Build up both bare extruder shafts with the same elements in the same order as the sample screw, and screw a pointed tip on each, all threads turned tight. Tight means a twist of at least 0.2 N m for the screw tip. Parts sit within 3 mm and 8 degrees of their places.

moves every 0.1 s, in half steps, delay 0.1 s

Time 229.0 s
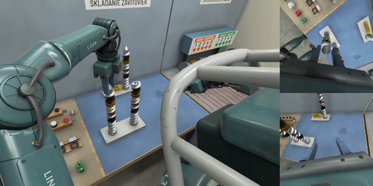C541 R557607391441564549564500577062e657589336 L481591359500600500519500598036e461539286

L500500500500474500500
hold
L500500500500500500463
hold
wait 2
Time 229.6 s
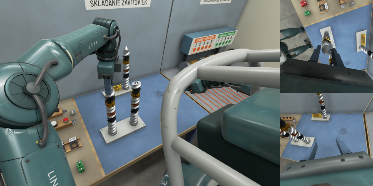C541 R557607391441564549564500577062e657589336 L481591359500600500499500600036e462538286

hold
hold
hold
hold
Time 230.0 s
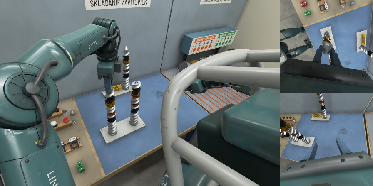C541 R557607391441564549564500577062e657589336 L481591359500600500499500600024e462538286

L501500502500508500500e506496500
L501500502500544500500
L501500502500582500500
L501500502499602498500
